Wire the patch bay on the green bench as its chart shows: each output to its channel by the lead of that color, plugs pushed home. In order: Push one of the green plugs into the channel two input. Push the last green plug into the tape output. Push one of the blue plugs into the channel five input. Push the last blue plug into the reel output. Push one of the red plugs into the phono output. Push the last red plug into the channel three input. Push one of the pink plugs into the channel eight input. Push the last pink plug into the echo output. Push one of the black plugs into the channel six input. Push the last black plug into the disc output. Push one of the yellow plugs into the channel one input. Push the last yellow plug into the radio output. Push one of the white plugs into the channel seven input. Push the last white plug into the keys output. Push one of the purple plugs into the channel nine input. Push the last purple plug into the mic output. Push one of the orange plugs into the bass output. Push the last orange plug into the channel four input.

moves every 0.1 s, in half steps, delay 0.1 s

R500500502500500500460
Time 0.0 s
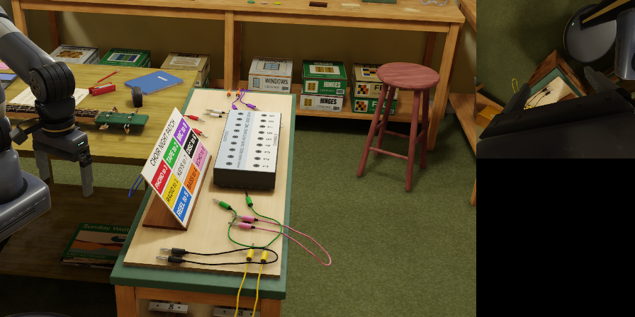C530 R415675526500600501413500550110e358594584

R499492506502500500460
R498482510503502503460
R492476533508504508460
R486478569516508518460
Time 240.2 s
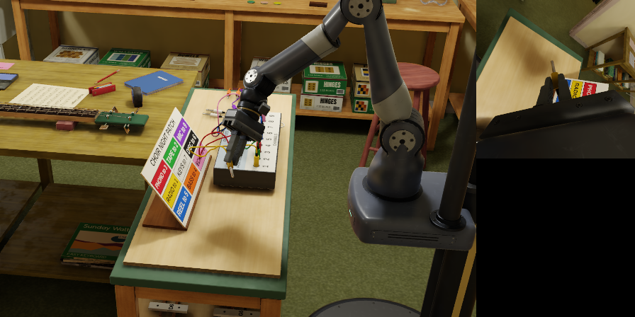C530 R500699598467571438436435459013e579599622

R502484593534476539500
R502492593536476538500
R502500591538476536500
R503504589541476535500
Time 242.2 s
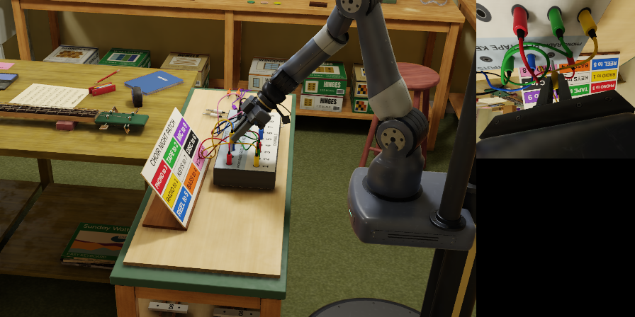C530 R500714657436575485524501403013e579602638

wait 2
R497498497
R492498492
R484500488498500501500
R483506486497500503500
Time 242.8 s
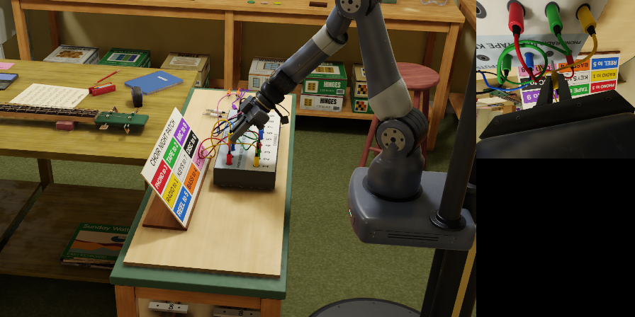C530 R498714655436575484524500403013e578602637

R490512491497500503500
R502516500497500503500
R512512509
R519504513
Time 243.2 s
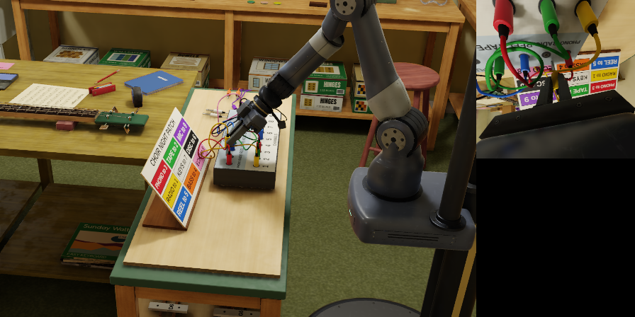C530 R498717655434573483524499403013e576604639

R516500510
R509500506
R505500503
hold
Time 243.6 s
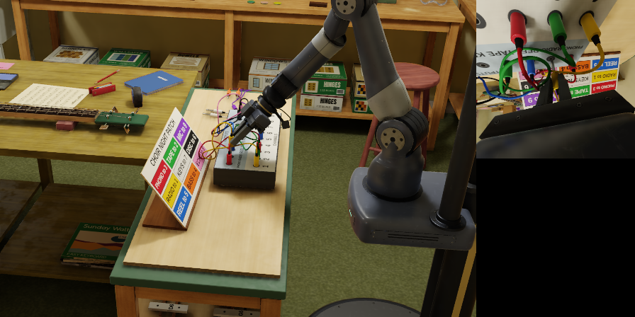C530 R500717657434573483524499403013e577603640

hold
hold
R500498500
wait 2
R500500500
hold
R500498500
R500500500
R500504500
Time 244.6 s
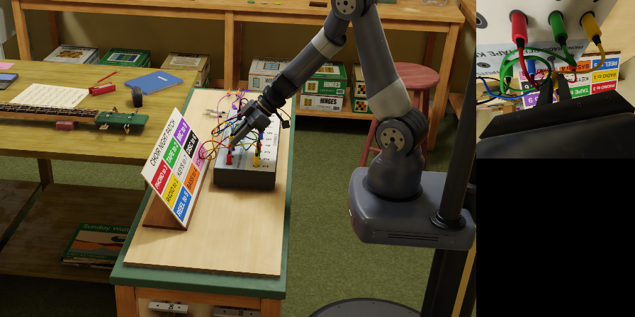C530 R500717657434573483524499403013e577603640

R500508500
R502508500
R502510500
R502508500
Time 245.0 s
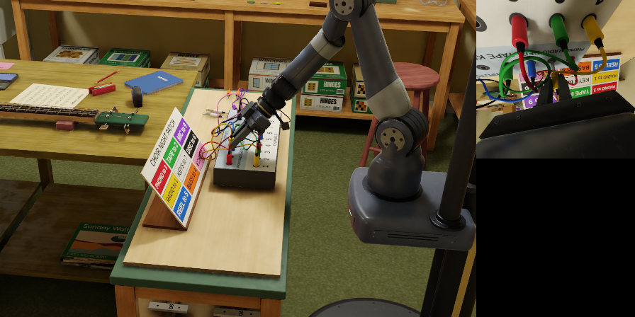C530 R500719657434573483524499403013e575604641

R500506500
R500502500
hold
hold
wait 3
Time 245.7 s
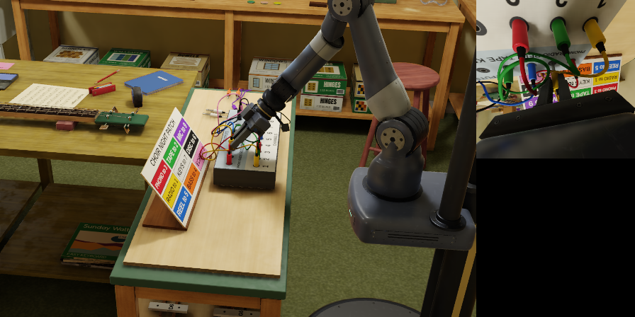C530 R500720657434573483524499403013e575605642

R498498500
hold
hold
R500506500
R500514498
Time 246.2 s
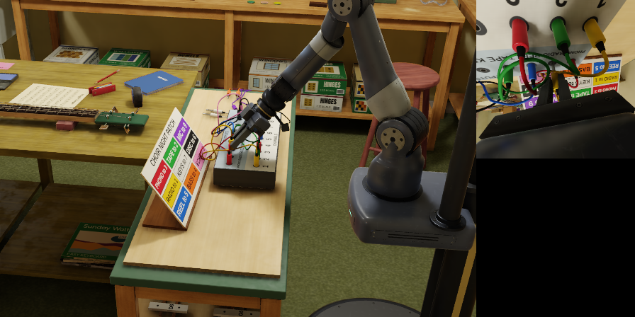C530 R500720657434573483524499403013e574605642

R500520500
R502522500
R500526500
R500526500
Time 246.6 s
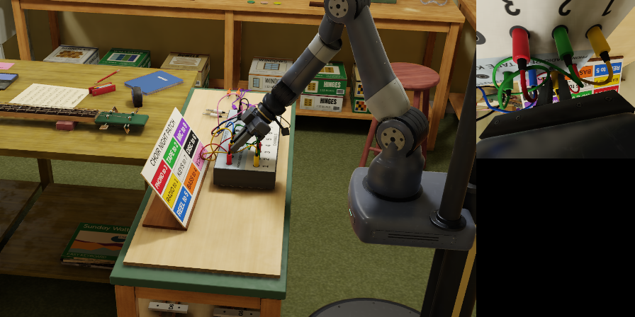C530 R500723657433572483524499403013e572607644

R500530498
R500532498
R502528499
R502526500
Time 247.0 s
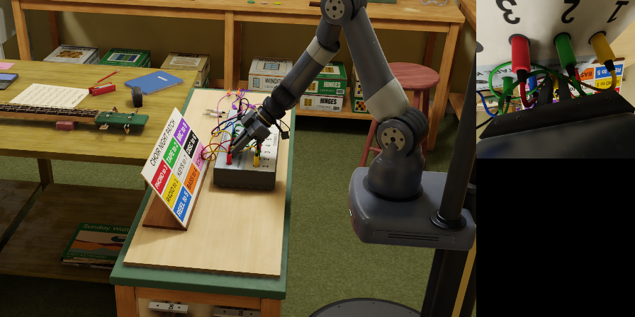C530 R500726657433573483523499403013e570608645

R502522500500498498500
hold
hold
R502514500
R502508500
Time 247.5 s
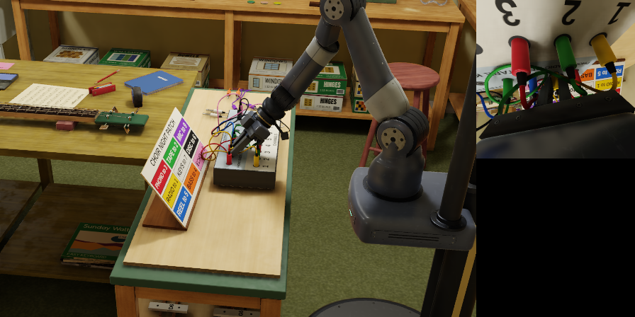C530 R500726657433573483524499403013e570609645

R502502500
R502498500
R502496500
R502494500
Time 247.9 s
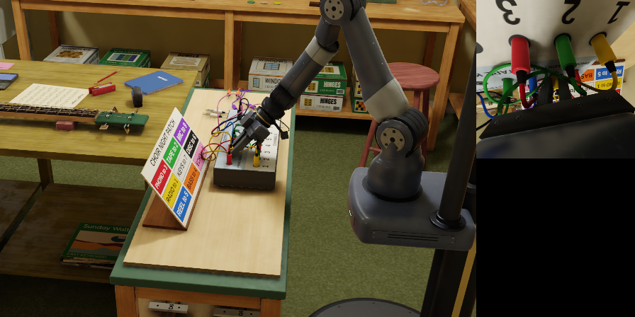C530 R500726657435574483524499403013e570608644

hold
hold
R502496500500500502511
R502498500
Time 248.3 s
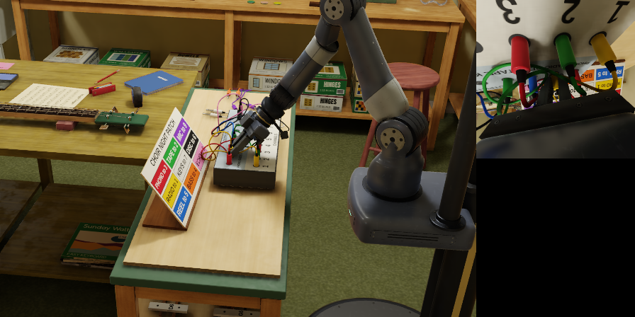C530 R500726657435574483524499403014e570608644

hold
R502502500
hold
hold
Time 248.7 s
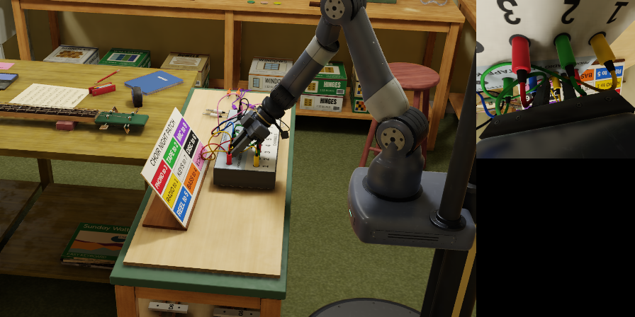C530 R500726657435574483524499403024e571608644

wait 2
R508490502
R519476505
R537454509
R550432512501498502500
R555410510506494501500
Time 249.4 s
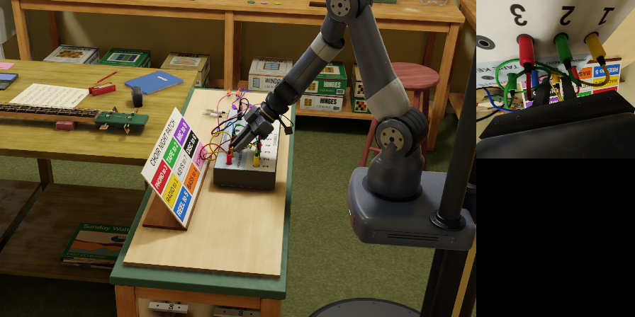C530 R505719659434573483524499403024e580602641

R549402502513488499500
R524416485525478498500
R499432471537466499500
R480448462544460498500
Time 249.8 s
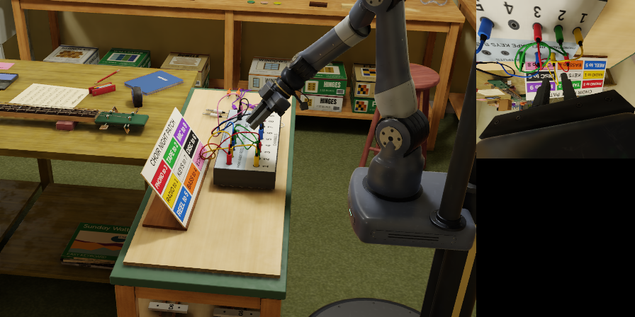C530 R513700657436576485536513408024e596594627

R475456459544458498500
R474462456544460498500
R474468454544460498500
R471472450544458498500
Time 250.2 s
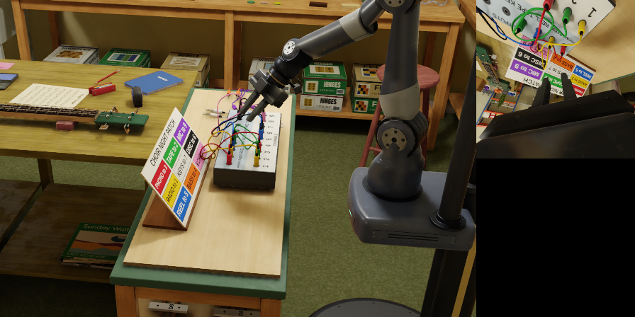C530 R508691648441580493562539432024e602593619

R469476449543458500500
R468480447543460500500
R466486444544460498500
R466490444542460498500
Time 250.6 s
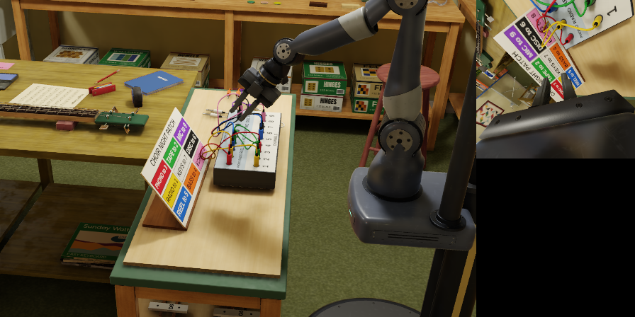C530 R502687638442582501576554465024e603592617

R464494444541460500500
R467500442543460500500
R465504442544460498500
R466508444544460498500
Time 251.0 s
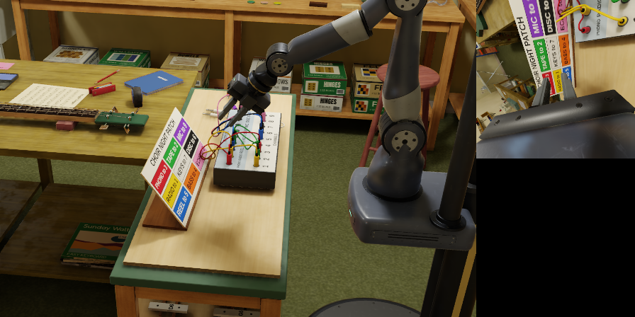C530 R494686624441580511581558513024e598593614

R468514447542460498500
R470516447543460500500
R471520450543460500500
R473524452544458498500
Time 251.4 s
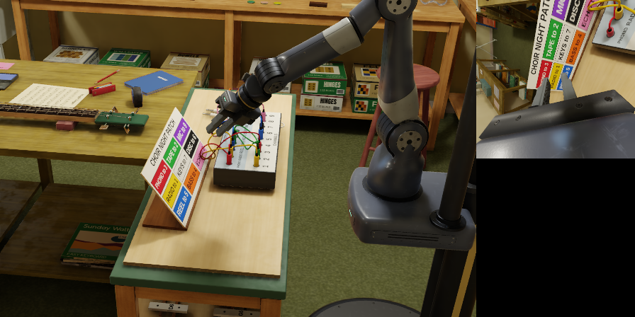C530 R487689612437576519571546554024e590595610

R474526456542460498500
R475528459544460498500
R479528462541460500500
R481526467535466500500
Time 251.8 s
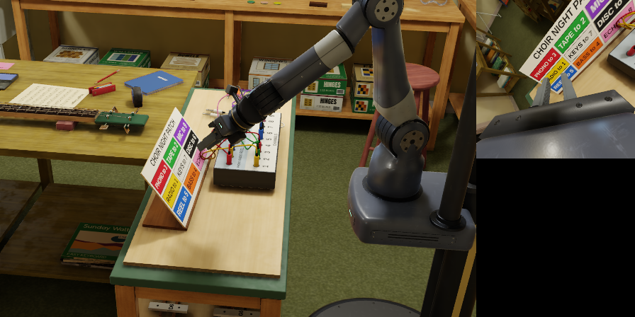C530 R481695602432570523550521584024e580598605

R484526471531470499500
R488520481525478500500
R494512490516486500500
R499504496508492500500
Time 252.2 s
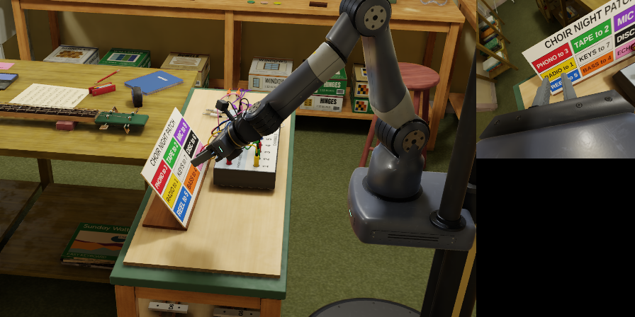C530 R477700596428565523532502595024e575601601

R500500498
hold
R501500502500500500500
hold
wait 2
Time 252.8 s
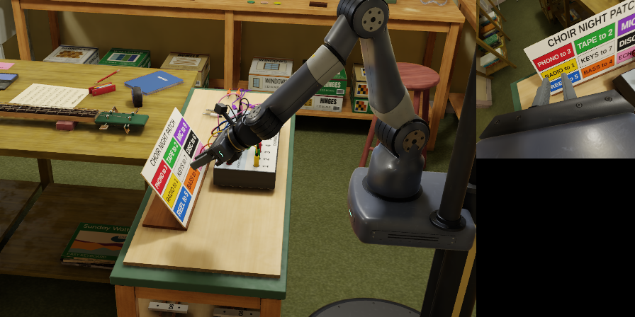C530 R477701596427564523530500595024e575601601

hold
hold
R501498502
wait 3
B500498500
B500494500
B500487500
B500480500
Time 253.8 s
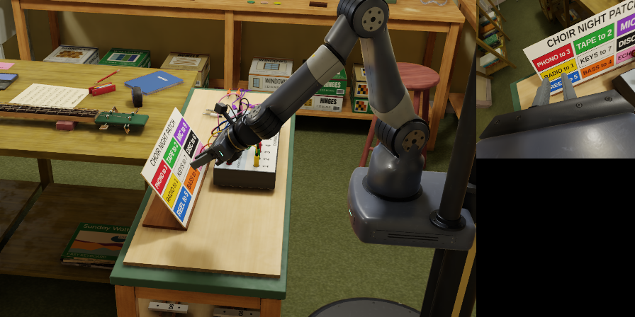C530 R477701597427564523530499595024e575601604

B500473500
B499467499
B499460499
B499456499
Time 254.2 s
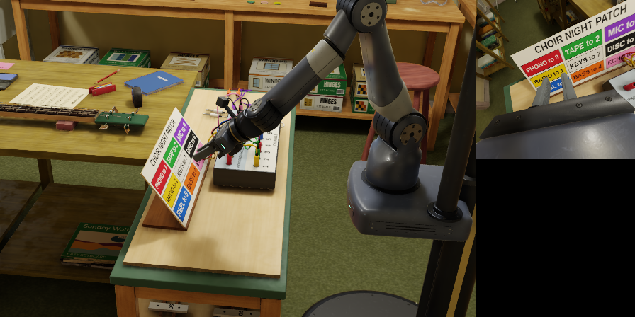C530 R478701608427564523530499595024e576601614

B500450500
B500445500
B499440499
B499437499
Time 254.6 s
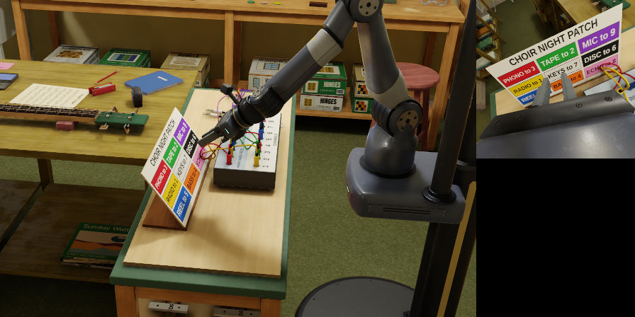C530 R481701633427564523530500595024e579601641

B499433499
B499431499
B499429499
B499428500
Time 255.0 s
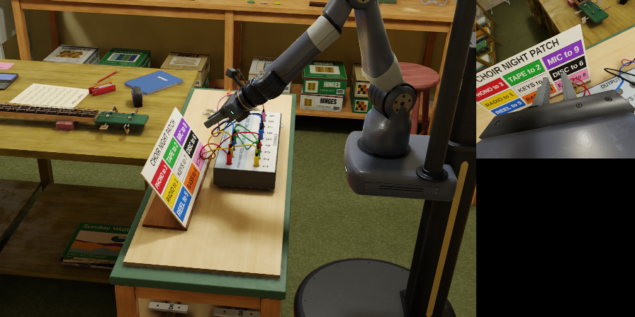C530 R484701663427564524530500595024e582601671

B499428499
B499428499
B499429499
B499430499
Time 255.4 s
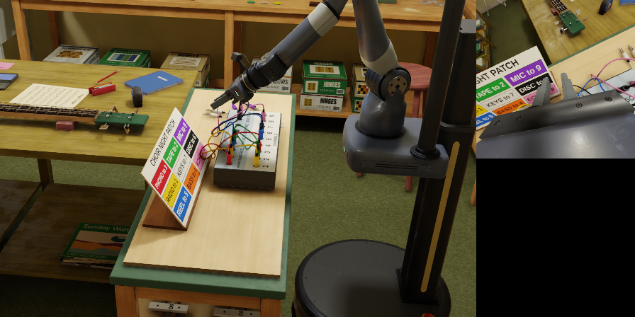C530 R487701695427564524531500595024e585601703

B499433499
B500434500
B500437500
B499443499
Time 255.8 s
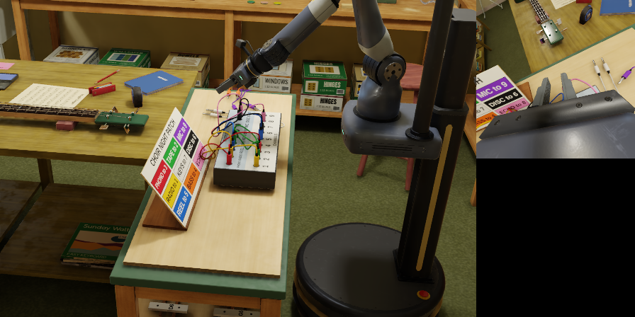C530 R491701724427564524531500595024e588601732

B499447499
B499452499
B500458499
B500463500
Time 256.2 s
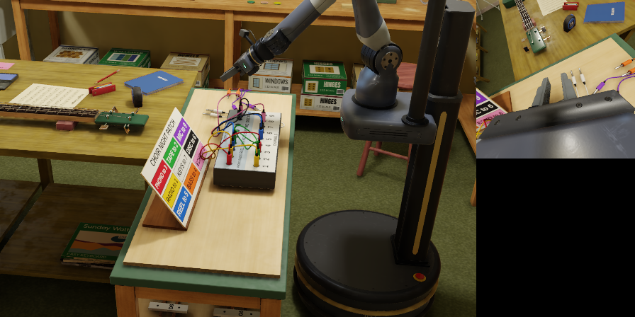C530 R493701747427564524531500595024e591601753

B500469500
B499475500
B499482500
B500489500
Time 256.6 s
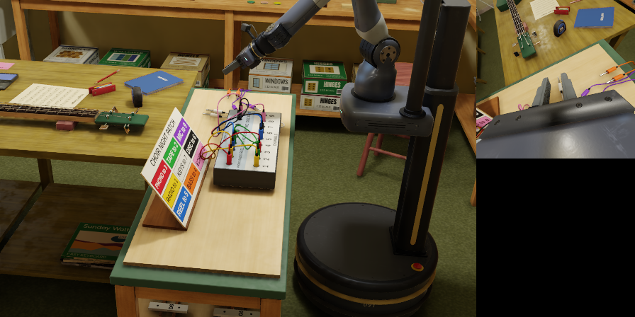C530 R495701760427564524531500595024e592601764

hold
hold
hold
hold
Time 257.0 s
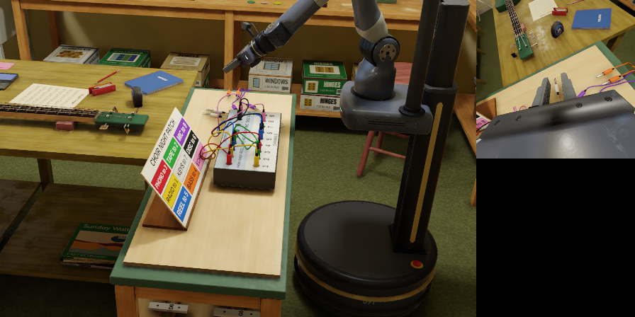C530 R495701761427564524531500595024e592601765

hold
R501488502
R504482501
R508500502502502500500
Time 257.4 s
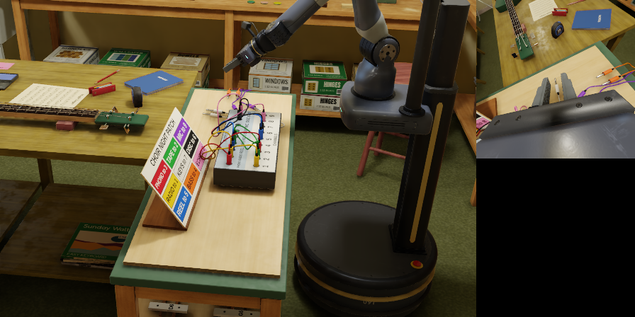C530 R495699761427564524531500595024e594600766

R512530503504504501500
R514562503
R516584504
R516596504
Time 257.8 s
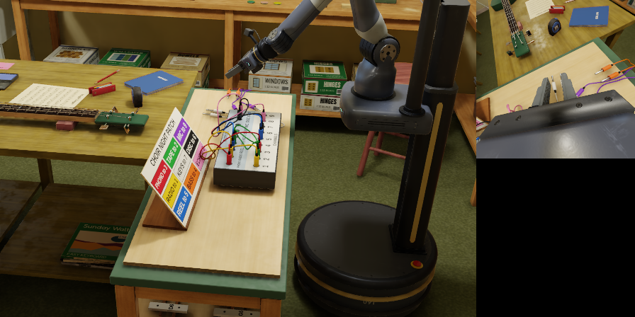C530 R497711762427564527533498594024e586605763

R512596503498498500500
R501588504496498499500
R493576504496498499500
R488556506
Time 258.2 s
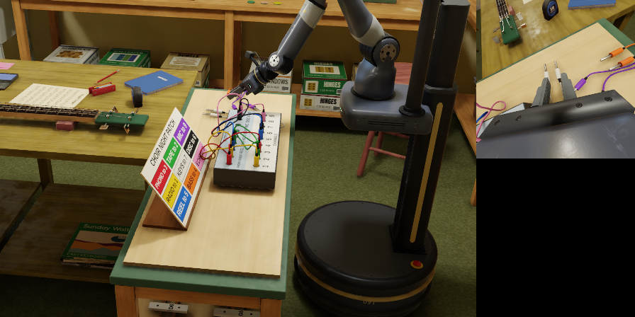C530 R498730762427564525532499595024e573615759

R488536506
R491520504
R496508501
R500500502
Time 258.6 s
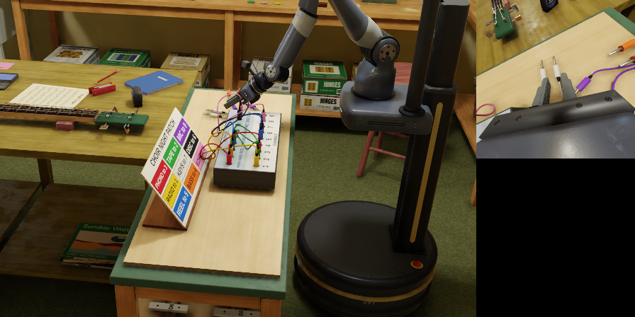C530 R495736763427564524531500595024e568620758

hold
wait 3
R493500504
R484504509
R474510513
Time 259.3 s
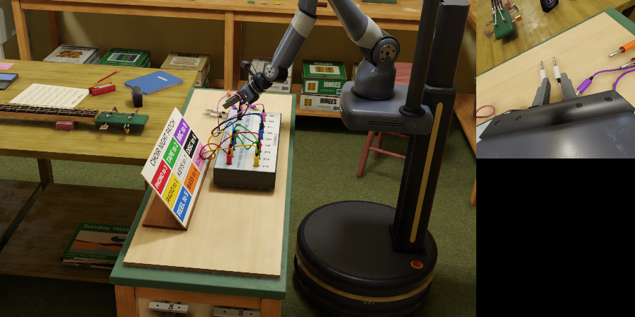C530 R493736764427564524531500595024e567620759

R470516516
R474520513
R484524509
R492522506498500501500
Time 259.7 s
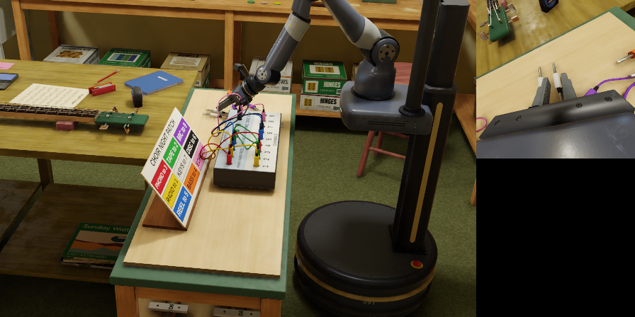C530 R488740766427564524531500595024e563624760

R497516503
R500508500
hold
hold
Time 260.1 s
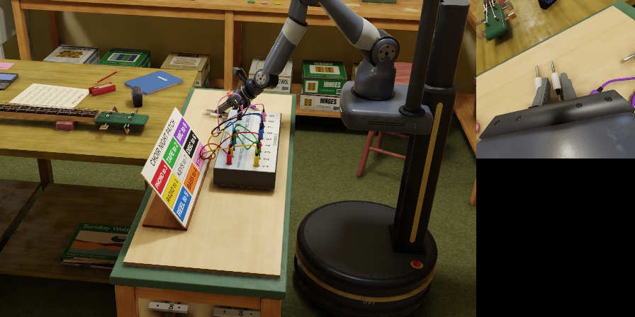C530 R487744766427564524531501595024e560627761

R501498502500500500476
hold
hold
hold
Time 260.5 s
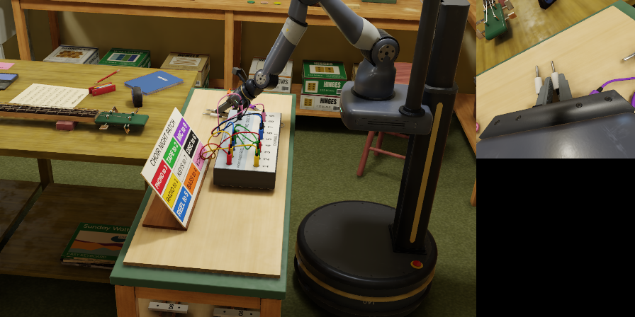C530 R487744766427564524531501595013e560627761

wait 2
R502484500
R502466500
R504438499501504502500
R505412497505508505500
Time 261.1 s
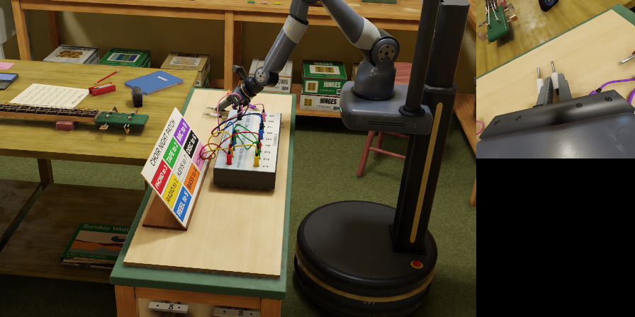C530 R487740766427564524531501595013e562625761

R506396493509516506500
R509390488512526509500
R516396477513534505500
R521410470515542499500
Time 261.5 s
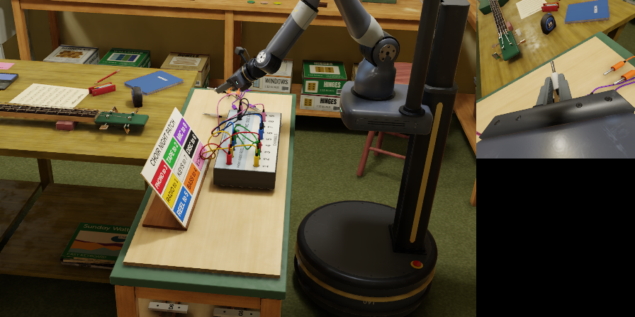C530 R488719764428559536543497590013e574614759

R530420458512548491500
R540434444508550481500
R550446425503550470500
R559462415495546462500
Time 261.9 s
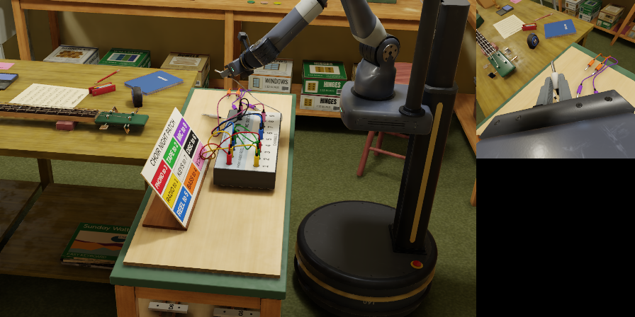C530 R496700753453560565572483568013e581613747

R563476408484540455500
R563486408474532451500
R556496419468522452500
R553502424462518452500
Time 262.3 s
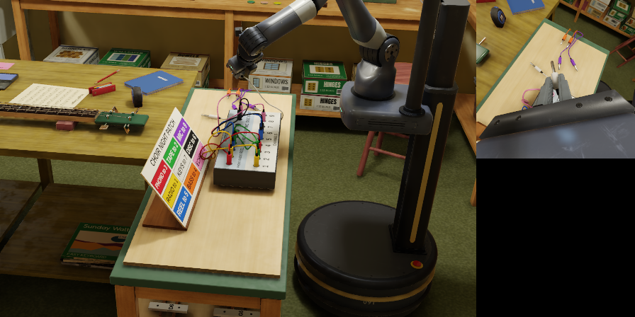C530 R510696732494578562578465552013e577619741

R544508436459512458500
R538510443454506459500
R531512454451500462500
R527514463448496465500
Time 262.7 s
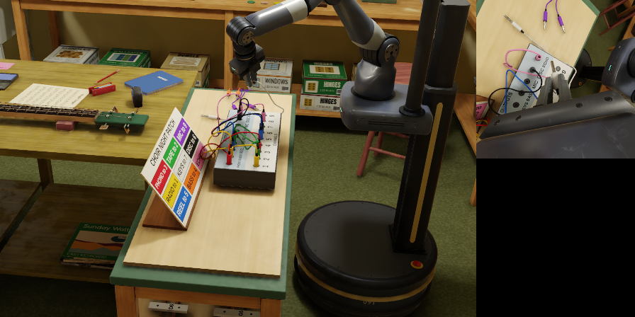C530 R519697718525590534568458560013e573622742

R521518472448494469500
R518522477447492471500
R515526481444490475500
R512528484445488479500
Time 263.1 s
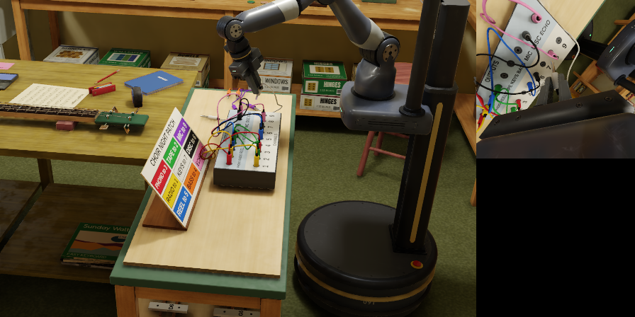C530 R523700712543590505557469576013e569623746

R511534488450488484500
R508540492458488488500
R505542495469492493500
R504540501482494496500
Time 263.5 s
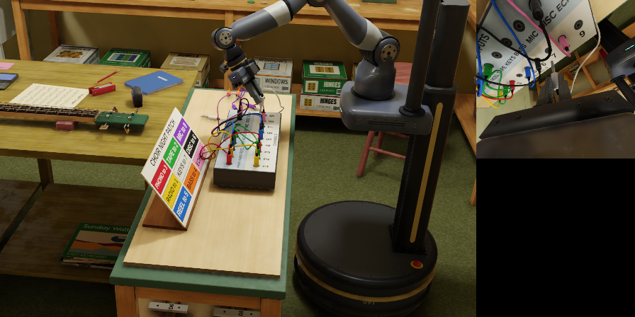C530 R525709708556579476545495589013e563628752

R503526503492498500500
R504512501
R501502502500500500500
hold
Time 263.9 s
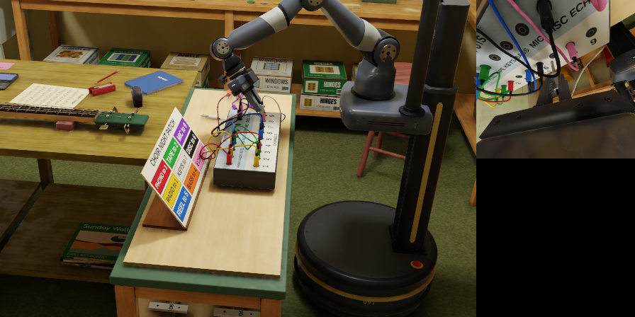C530 R525714708557577472544500590013e561630752

R501498502
hold
hold
hold
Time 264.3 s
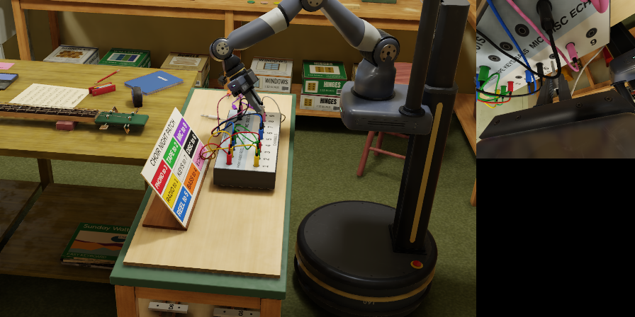C530 R525715708558577472544500590013e561630752

R507502504
R511506505498500500500
R509510504
R507510504
R503508503500500498500
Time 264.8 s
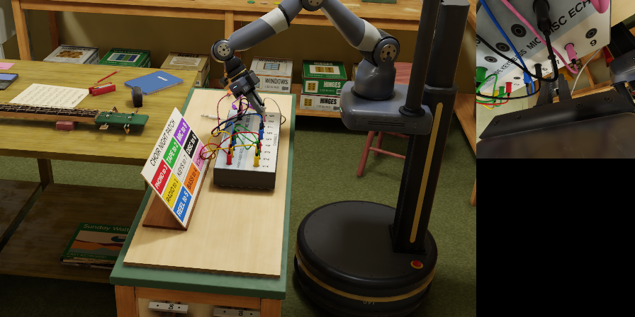C530 R526716709558576471544500590013e561630752

R501506502
R501506502
R504506501
R504508501
